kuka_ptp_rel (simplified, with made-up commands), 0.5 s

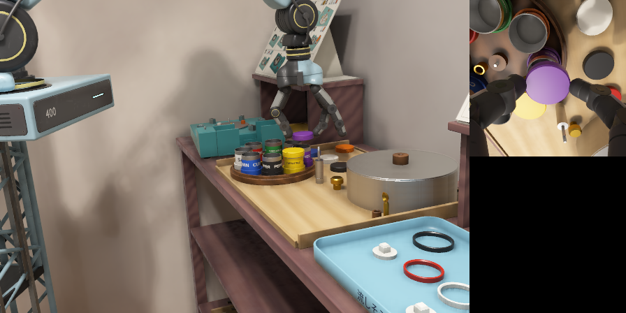R joints -34 41 -2 105 2 34 26, 616 354 119, 1 1 -100, 100 9 1, 48, tips 0 -37 176, 30 95 176, 0 35 178, -30 96 176. Torso joints 562. Camera 700 -925 402, -20 95 -26, 98 18 -7

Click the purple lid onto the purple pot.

PTP_REL {A1 0.29, A2 0.20, A3 0.40, A4 0.50, A5 -0.07, A6 -0.62, A7 -0.68}
GRIP(33.0)
